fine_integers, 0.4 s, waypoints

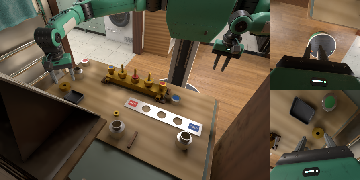R 614 -549 68, 0 1 -100, 55 -84 -1, 65. L 380 140 118, 0 0 -100, -16 -99 0, 26. Camera 1076 -76 560, -69 -19 -70, -27 96 1
61395,-54905,6769,-30002,-8941,-83,6547,38020,13971,11788,-31285,2592,-34,2619

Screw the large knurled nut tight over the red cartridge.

62023,-56181,5560,-28940,-12086,-157,6547,38008,14009,11789,-31292,2595,-32,2619
